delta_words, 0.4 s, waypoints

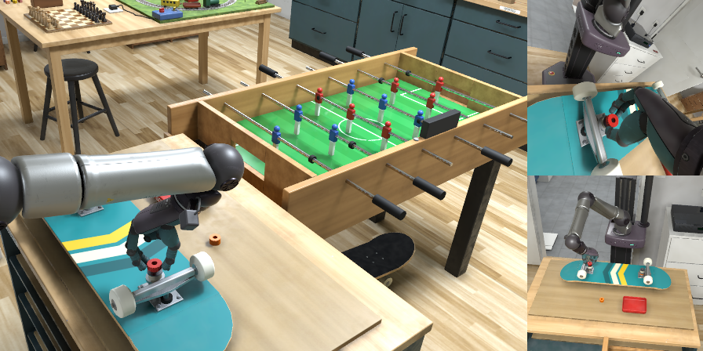R -159 659 763, 0 100 0, -99 0 12, 25, tips 15 26 124, 24 67 125, 6 66 125, -10 43 56, -22 42 51. Camera 774, 3 52 85, 100 -6 0

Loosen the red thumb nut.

R away 1 cw 41 open 5t500498500i500502500m500505500r500498505l500498505
